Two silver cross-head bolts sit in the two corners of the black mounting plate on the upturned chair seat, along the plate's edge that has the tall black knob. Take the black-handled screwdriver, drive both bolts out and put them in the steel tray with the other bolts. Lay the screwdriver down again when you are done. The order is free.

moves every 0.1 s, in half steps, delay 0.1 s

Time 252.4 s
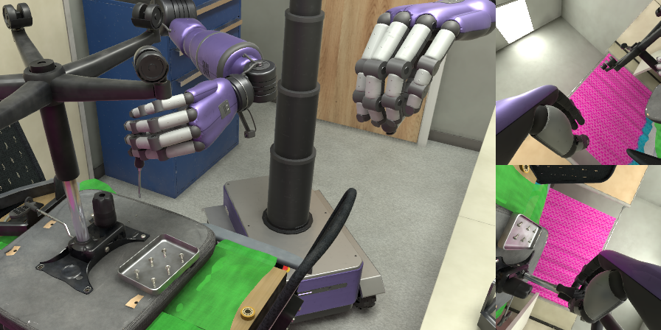C531 R438648520403523491507491401023t526557717i538606719m507607718r478601711l452606691e438616662 L553594451466583456573553544030t526446718i537390719m507390719r478389713l452385691e657522601

R514496506500496500500e499498467 L519506537508496512500
R531496509500492500500e483496462 L540522569518494522500
R550492515500486500500e490498472 L555530584521492527500
R568488519502482499500e505500488 L551528582523494531500
R574490520501482497500e515502494 L541534580523496531500
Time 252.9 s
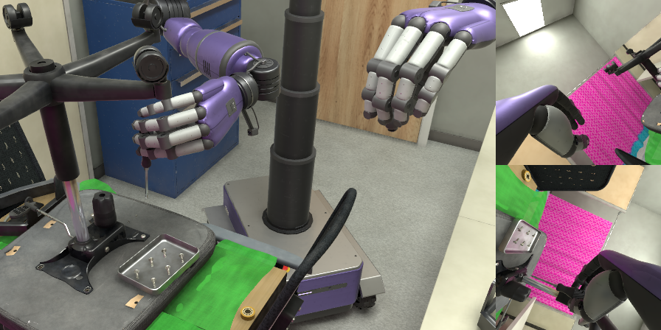C531 R446647521404523483515491402023t527557717i538606719m507607718r478601711l452606691e433615662 L561599465456582464561557555030t526446718i537390719m507390719r478389713l452385691e678529611

R570492518501482497500 L533540577525498530500
R569492516502480499500 L532544576525496530500
R572492517500480500500 L535544572525496530500
R571490520499482498500 L531548574525496530500
R571492520499480498500 L524548573525496530500
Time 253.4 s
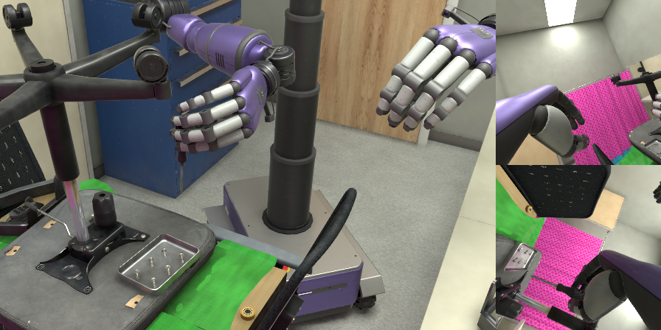C531 R466645524409524466533492406023t527557717i538606719m507607718r478601711l452606691e433615667 L569609486436573476542559570030t526446718i537390719m507390719r478389713l452385691e692548628

R570492518502480499500 L521552570525496530500
R570492518502480499500e510502484 L519552567525494530500
R570490518501480497500i497477491m500499500 L516554566525494530500
R569490516499480498500 L512556566524494528500
R569492516499480498500 L506558564524494528500
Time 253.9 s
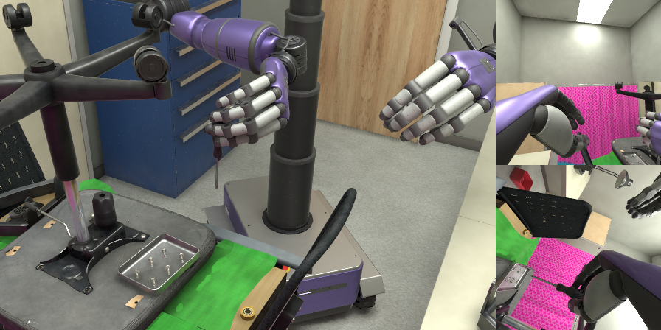C531 R486643528417525450550492414023t527557717i537606719m507607719r478601711l452606691e432615668 L574622504420558486522550584030t526446718i537390719m507390719r478389713l452385691e696566645

R570492518502480499500 L503560562524494528500
R570492518502480499500 L502562560523494531500
R569492516501480497500 L499564559523494531500
R567492517501478497500e505502475 L494566557524494528500
R567490517501478497500e503502471 L489564553524492528500
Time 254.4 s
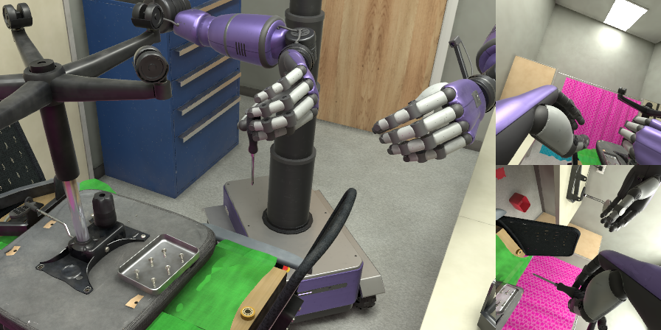C531 R506642531428526436565492424023t527557717i536606719m507606719r478601711l452606691e433615669 L574636520408537491505535593030t526446718i537390719m507390719r478389713l452385691e692582660

R569492516499478498500 L486566552524492528500
R568492514499480498500 L484568551524492528500
R568490514501480497500e523504493 L480568549524492528500
R569490516501478497500e523504493 L475570547524492528500
R569492516501478497500e514504479 L472570546523492527500
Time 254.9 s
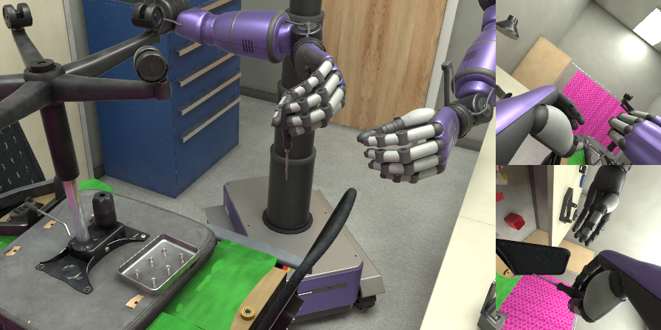C531 R526640534442527424578492438023t527557717i536606719m507606719r478601711l452606691e434616669 L570653532401513490492514599030t526446718i537390719m507390719r478389713l452385691e680596672

R568492514501478497500 L472566542522492525500
R567490513501478497500 L482542525513496516500
R565490513501478497500 L492514511
R554492513499482498500
R537496510499488498500
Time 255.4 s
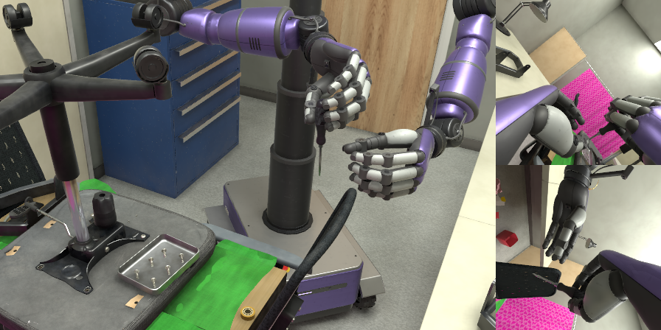C531 R545638537457528414588491453023t527557717i536606719m507606719r478601711l452606691e436616666 L566663538401498486486501599030t526446718i536390719m507390719r478389713l452385691e670601675

R518496504
R504496500501496497500 L497498504501500497500
hold
hold
hold
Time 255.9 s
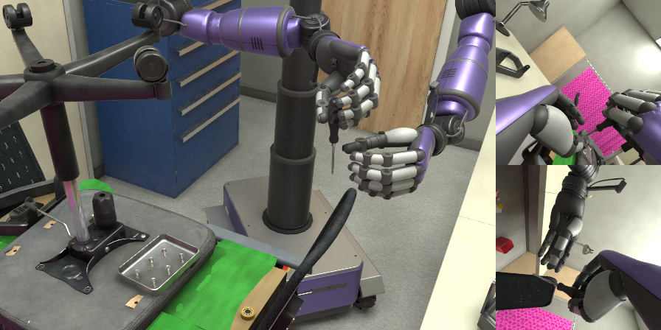C531 R549637537461528413590491457023t527557717i536606719m507606719r478601711l452606691e435616665 L565663539401500486486500599030t526446718i536390719m507390719r478389713l452385691e672601675

R499500503
hold
L500496504
hold
Rt506524493i500476492
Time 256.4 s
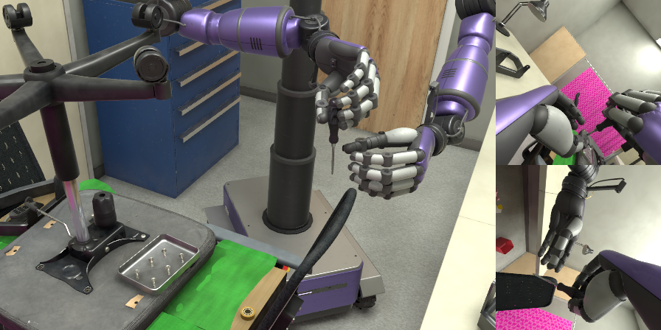C531 R549638537461528412590491457023t527557717i536606719m507606719r478601711l452606691e435616665 L566663539401500486486500599030t526446718i536390719m507390719r478389713l452385691e672601676

L497498504
hold
L492500502
R501498502501500502500 L487502500
R503498501503500505500 L474506498
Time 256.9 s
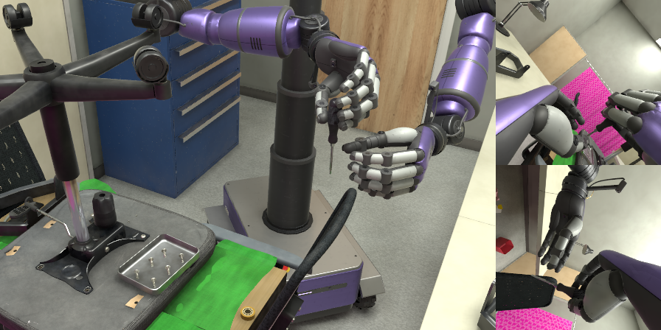C531 R549638537461528412590491457023t527557717i537606720m507607719r478601711l452606691e435616665 L565663539401500487487500599030t526446718i536390719m507390719r478389713l452385691e671601675

R504498500504500507500 L462510492
R507498501504500507500 L459510494501500502500
R505498502503500505500 L467508497
L477504499
L479500499
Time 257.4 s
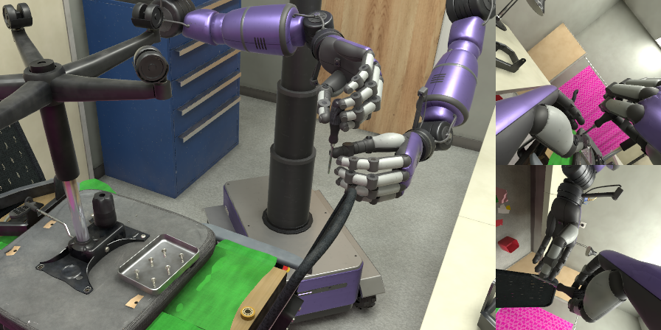C531 R550638537459529413590497457023t527557717i537606720m507607719r478601711l452606691e438616664 L556666537401499487487500599030t526446718i536390719m507390719r478389713l452385691e662603671

L479498499
L483498502
L492498502
hold
hold
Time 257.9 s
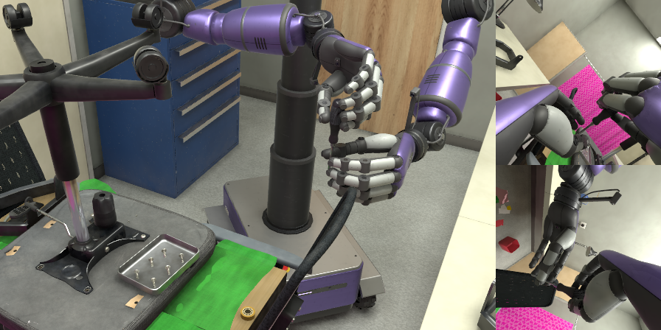C531 R550638537459529413590497457023t527557717i537606720m507607719r478601711l452606691e438616664 L552666536401499487487500599030t526446718i536390719m507390719r478389713l452385691e660603671

hold
hold
L497498504501500502500t500493500i500505500m500504500r500505500l500505500
L497498506500500504500
Lt500494500i500505500m500504500r500505500l500505500
Lt500495500i500506500m500504500r500505500l500505500
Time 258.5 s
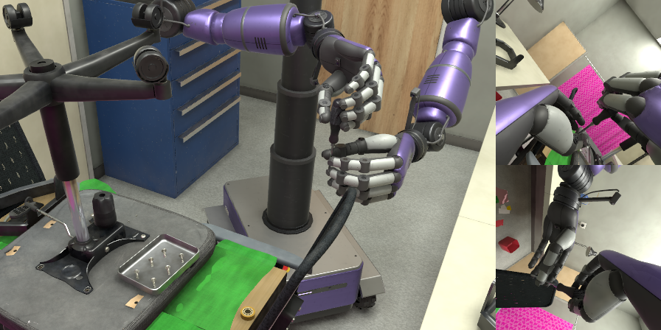C531 R550638537459529413590497457023t527557717i537606720m507607719r478601711l452606691e438616664 L552666537401498487487499599020t526440718i536394720m507394719r478393713l452390691e659604671

Lt500495500i500505500m500504500r500505500l500505500
Lt500495500i500506500m500504500r500505500l500505500
Lt500495500i500506500m500504501r500505500l500505500
Lt500495500i500506500m500504501r500505500l500505500
Lt500500499i500506500m500505500r500505500l500505500
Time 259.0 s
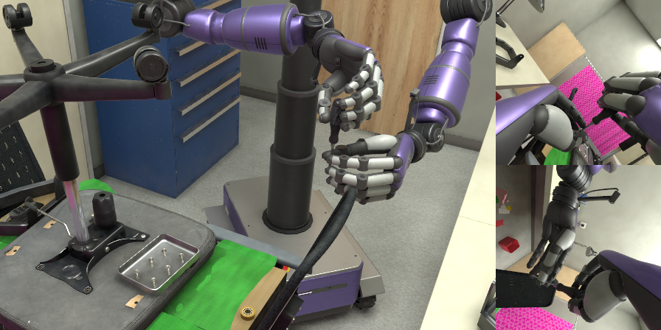C531 R550638537459529413590497457023t527557717i537606720m507607719r478601711l452606691e438616664 L552666537401498487487499599006t526434718i537403720m507400720r478401713l452398691e659604671

Li500501499m500506499r500505500l500505500
Lt500501499i500501499m500506499r500505500l500504500
Lt500499500i500502500m500501500r500504500l500504500
Lt501488497i500508498m500501499r500504500l500504500
Lt502477492i499514495m500503497
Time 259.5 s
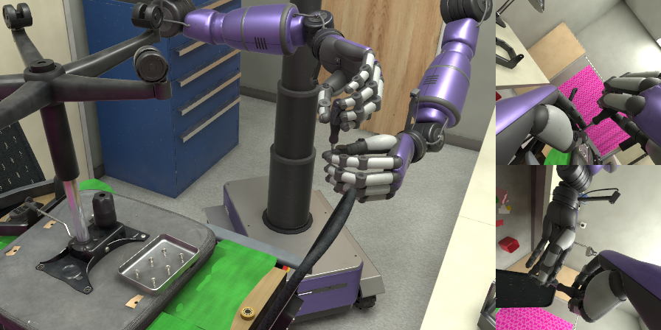C531 R550638537459529413590497457023t527557717i537606720m507607719r478601711l452606691e438616664 L552666537401498487487499599004t526436718i537406720m507405719r478408713l451405691e659604671

Lt503469488i499517493m500507496
Lt503471489r501505498
L499498503
hold
Rt504518495i498482494
Rt501506499i499494498m500499500 Li498517493
Rt500499500i500501500m500501500r500501500l500501500
Rt500498500i501502500m500502500r500503500l500503500
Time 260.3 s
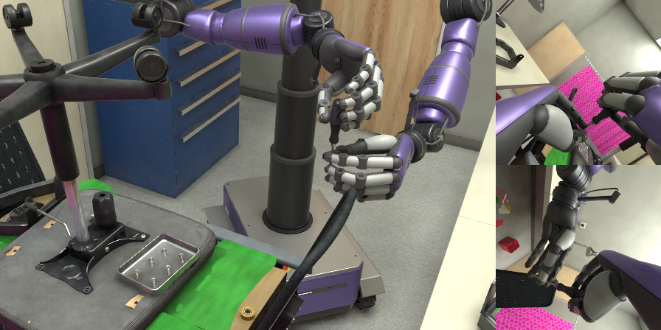C531 R550638537459529413590497457024t526557717i537607720m507607719r478601711l452606691e438616664 L552666536401498487487500599000t526432717i537407720m507406718r478410713l451407691e659604671

Rt500497500i500503500m500504500r500504500l500504500
Rt500496500i500503500m500505500r500505500l500505500
Rt500488500i499513499m500512500r500515501l501515500
Rt500488500i499515499m500511500r500515501l500515500
Ri500510499r500514501l500513500
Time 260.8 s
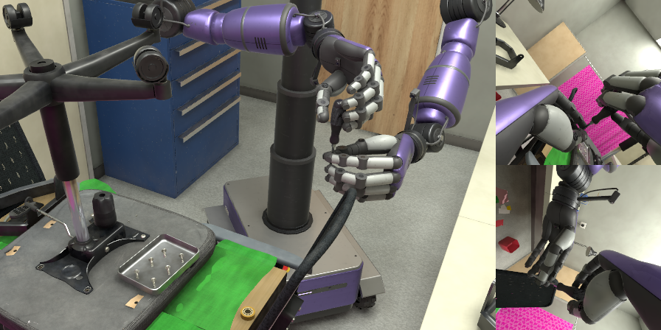C531 R550638537459529413590497457043t526548717i537617719m507617719r478613712l452618691e438616664 L552666536401498487487500599000t526432717i537407720m507406718r479411713l451407691e659604671

Ri500502500
Ri500498500
hold
hold
hold
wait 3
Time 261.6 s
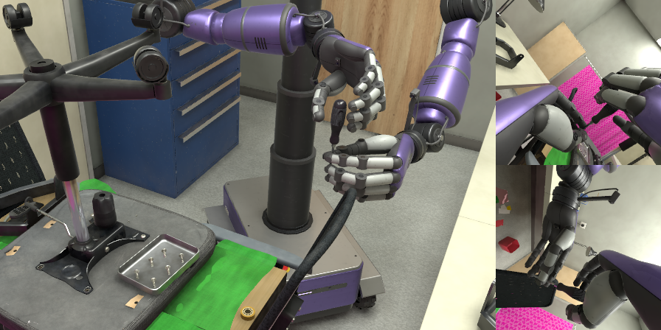C531 R550638537459529413590497457055t526541717i537623719m507622719r478623713l452626691e438616664 L552666536401498487487499599000t526432717i537407720m507406718r479411713l451407691e659604671

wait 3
R499494503504500498500i500501500r500497500l500497500
R501490502509500495500t501508499i500497500m500498500e514500475
R500484500513502491500t500503500i500498500e510500454
R498478501519504488500i500497500m500498500e506498438
R500472500524504485500t500507499i500496499m500497499e513500446
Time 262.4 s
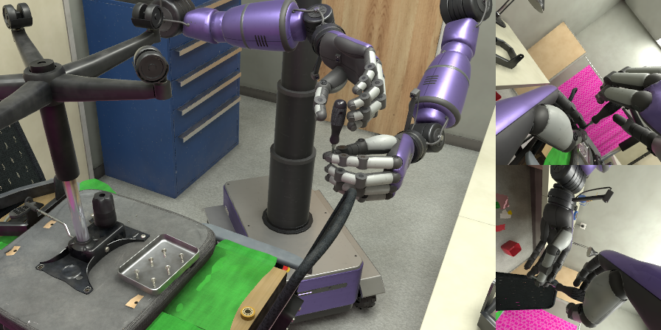C531 R551636537460537416590496456048t527546717i537621719m507620719r478620713l452624691e437616659 L552666536401498487487500599000t526432717i537407720m507406718r479411713l451407691e659604671

R500468500527504482500t500499500i500499500m500499500
R500468500528504481500t500505499i500498500m500499500
R499466498528504481500t499496501i500501501m500501501
R498468496528506481500t500497501e522496439
R498470496527506482500e512492419
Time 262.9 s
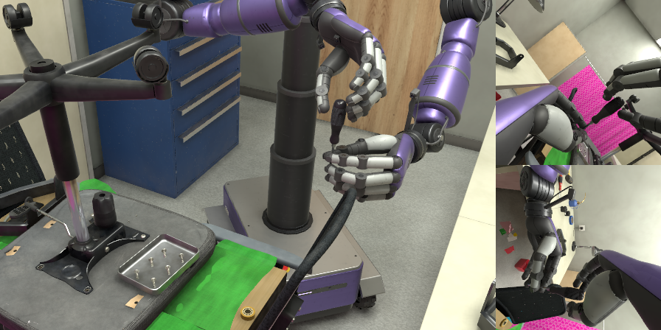C531 R551630537467564430588494453045t526547717i537619719m507619719r478620713l452624691e440616652 L552666537401498487487500599000t526432717i537407720m507406718r479411713l451407691e659603671

R498472496527506482500e517492428 Lt503473490i498519493m501505498
R498474496528506481500
R498474496528506481500
R497476495527506482500
R495480494527506482500
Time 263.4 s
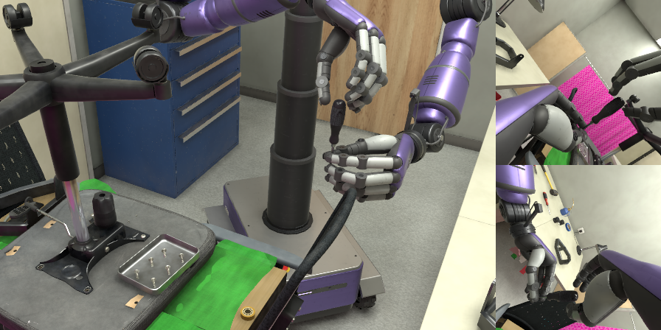C531 R552625537478585451585493449048t526545718i537619719m507619719r478620713l452624691e443615641 L552666537401498487487500599000t527432717i537407720m508406718r479411713l451407691e659603671

R495480494527506482500e511488438
R495482494527506482500e495482424
R493486490528506484500e503484436
R493490490529504483500
R494490492528504481500
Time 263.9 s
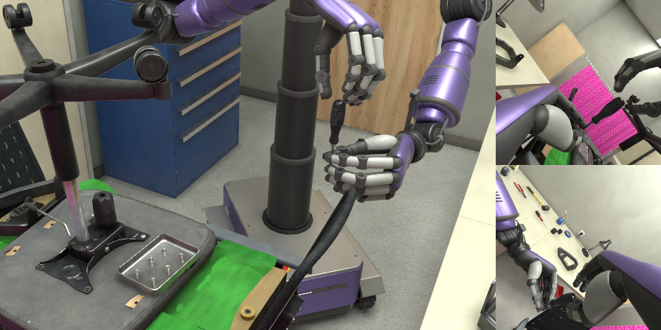C531 R551621537492597477583493444048t527545718i537619719m507619719r478620713l452624691e442612630 L552666536401498487487499599000t527432717i537407720m508406718r479411713l451407691e659603671

R493492495528506481500
R493494495525506483500
R495496496515504490500
hold
hold
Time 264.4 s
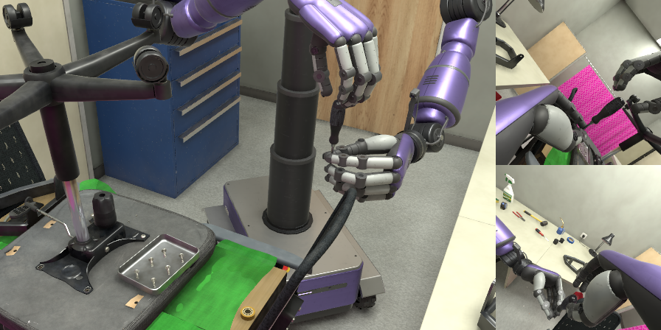C531 R551620536507600499580494441048t526545718i537619719m507619719r478620713l452624691e444611628 L552666536401498487487499599000t527432717i537407720m508406718r479411713l451407691e659603671

hold
R498510501498502501500t500504500i500496500m500495500r500496500l500496500
R496520497499502498500t500505500i500495500r500495500l500495500
R496522500i500495500m500494500r500495500l500495500
R496514502t499500500i500499500m500499500r500496500l500496500
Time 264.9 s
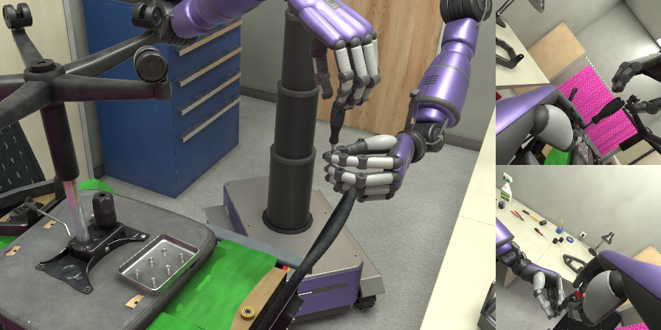C531 R551623536506600498580494440040t527549718i537615719m507615720r478616713l452620691e443612630 L552666536401498487487499599000t527432717i537407720m508406718r479411713l451407691e659603671

R499506503t500506499i500496499m500498499
R499502503t500502500i500498500m500499500
Rt501506498i500497499m500498499
Rt501511497i500494499m500496499
Rt500501500i500499500m500499500
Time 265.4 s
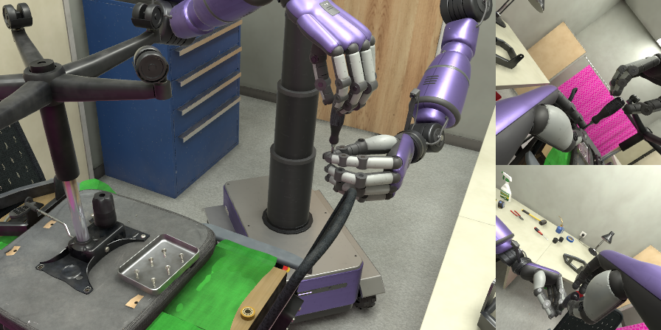C531 R551625536507600498580493440031t527554716i537611719m507612719r478613713l452617691e443612631 L552666536401498487487499599000t527432717i537407720m508406718r479411713l451407691e659603671

Rt500504500i500498500m500499500
Rt499495502i500500501m500498501r500496500l500496500
Rt499494502i500498501m500496501r500495500l500495500
Rt499493501i500497500r500495500l500495500
Ri500495500m500495500r500495500l500495500
